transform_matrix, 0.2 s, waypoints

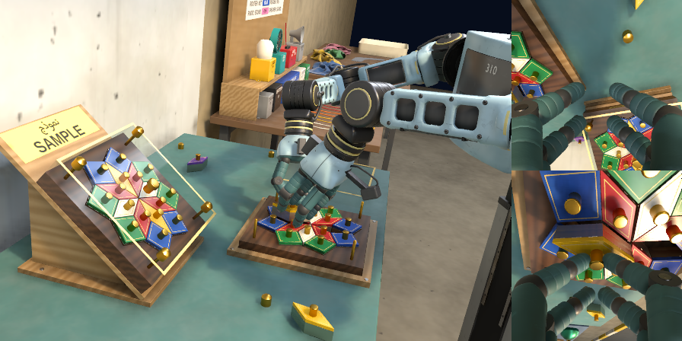R 457 -4 90, 1 43 -90, -100 1 0, 9, tips 18 -13 131, 19 13 131, -19 9 129, -19 -9 129. L 492 200 164, 33 -27 -91, 63 78 0, 22, tips 18 19 132, 19 -19 131, -19 -18 131, -19 18 131. Base. Camera 659 967 522, -11 -93 -36, -99 8 10
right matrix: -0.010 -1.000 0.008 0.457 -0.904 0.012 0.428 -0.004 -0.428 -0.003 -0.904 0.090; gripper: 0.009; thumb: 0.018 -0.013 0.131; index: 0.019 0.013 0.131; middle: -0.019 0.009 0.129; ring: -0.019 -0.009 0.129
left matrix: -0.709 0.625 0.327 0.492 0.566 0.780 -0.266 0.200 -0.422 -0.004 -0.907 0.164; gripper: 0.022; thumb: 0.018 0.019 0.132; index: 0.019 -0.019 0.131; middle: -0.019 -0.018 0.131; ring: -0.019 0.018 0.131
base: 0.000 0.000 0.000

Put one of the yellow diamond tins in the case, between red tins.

right matrix: -0.010 -1.000 0.008 0.457 -0.904 0.012 0.427 -0.004 -0.427 -0.003 -0.904 0.083; gripper: 0.000; thumb: 0.018 -0.009 0.130; index: 0.019 0.008 0.129
left matrix: -0.579 0.768 0.274 0.487 0.694 0.640 -0.330 0.213 -0.429 -0.001 -0.904 0.151; thumb: 0.019 0.019 0.132; index: 0.019 -0.019 0.132
